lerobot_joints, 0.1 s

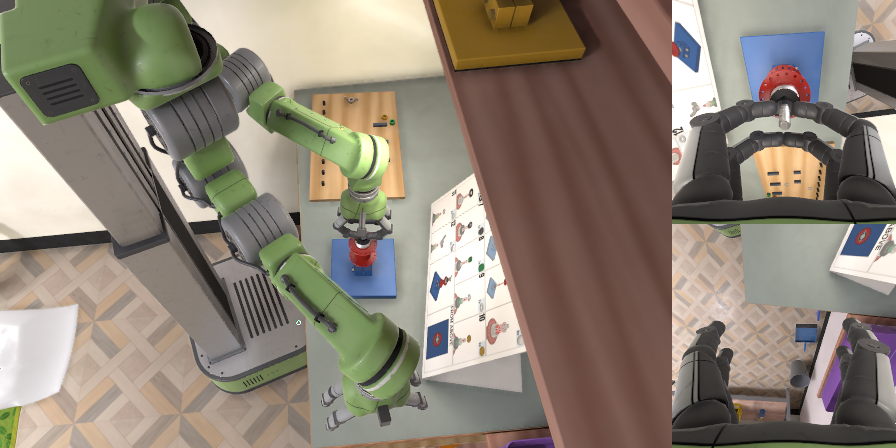R joints 75 -8 92 32 112 157 48, 192 -622 263, 0 0 -100, 98 -18 0, 126, tips 18 -74 147, 18 74 147, -18 74 147, -18 -74 147. L joints -61 16 67 11 39 -116 72, 333 -264 152, 0 0 -100, -88 47 0, 13, tips 19 15 130, 18 -15 130, -18 -6 127, -18 6 127. Torso joints 778. Base. Camera 110 -768 1062, 16 51 -85, 92 -38 -5
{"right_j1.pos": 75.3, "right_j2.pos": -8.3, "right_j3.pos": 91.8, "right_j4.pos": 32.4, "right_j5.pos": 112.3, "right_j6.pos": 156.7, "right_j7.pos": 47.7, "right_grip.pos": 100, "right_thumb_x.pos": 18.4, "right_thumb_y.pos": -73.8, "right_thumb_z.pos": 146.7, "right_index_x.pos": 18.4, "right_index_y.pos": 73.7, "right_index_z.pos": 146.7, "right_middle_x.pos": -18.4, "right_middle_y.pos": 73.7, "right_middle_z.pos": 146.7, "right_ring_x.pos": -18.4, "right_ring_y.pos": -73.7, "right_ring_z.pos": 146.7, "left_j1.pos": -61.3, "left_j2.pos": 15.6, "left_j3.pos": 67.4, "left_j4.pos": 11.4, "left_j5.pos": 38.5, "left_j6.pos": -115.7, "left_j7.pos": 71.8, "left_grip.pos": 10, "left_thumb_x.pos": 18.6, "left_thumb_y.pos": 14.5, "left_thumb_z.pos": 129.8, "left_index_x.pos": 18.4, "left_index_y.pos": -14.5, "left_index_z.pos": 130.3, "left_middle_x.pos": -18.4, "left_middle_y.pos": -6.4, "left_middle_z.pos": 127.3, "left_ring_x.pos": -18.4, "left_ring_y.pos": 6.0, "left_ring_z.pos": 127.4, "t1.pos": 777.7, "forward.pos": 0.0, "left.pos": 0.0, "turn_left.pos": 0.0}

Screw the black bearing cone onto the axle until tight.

{"right_j1.pos": 75.4, "right_j2.pos": -8.2, "right_j3.pos": 91.8, "right_j4.pos": 32.4, "right_j5.pos": 112.3, "right_j6.pos": 156.7, "right_j7.pos": 47.6, "right_grip.pos": 100, "right_thumb_x.pos": 18.4, "right_thumb_y.pos": -73.8, "right_thumb_z.pos": 146.7, "right_index_x.pos": 18.4, "right_index_y.pos": 73.6, "right_index_z.pos": 146.7, "right_middle_x.pos": -18.4, "right_middle_y.pos": 73.6, "right_middle_z.pos": 146.7, "right_ring_x.pos": -18.4, "right_ring_y.pos": -73.6, "right_ring_z.pos": 146.7, "left_j1.pos": -61.1, "left_j2.pos": 18.5, "left_j3.pos": 61.7, "left_j4.pos": 15.1, "left_j5.pos": 39.4, "left_j6.pos": -117.3, "left_j7.pos": 42.6, "left_grip.pos": 0, "left_thumb_x.pos": 18.5, "left_thumb_y.pos": 6.5, "left_thumb_z.pos": 125.2, "left_index_x.pos": 18.4, "left_index_y.pos": 0.7, "left_index_z.pos": 122.5, "left_middle_x.pos": -18.4, "left_middle_y.pos": 1.0, "left_middle_z.pos": 122.3, "left_ring_x.pos": -18.4, "left_ring_y.pos": -1.0, "left_ring_z.pos": 122.3, "t1.pos": 777.6, "forward.pos": 0.0, "left.pos": 0.0, "turn_left.pos": 0.0}
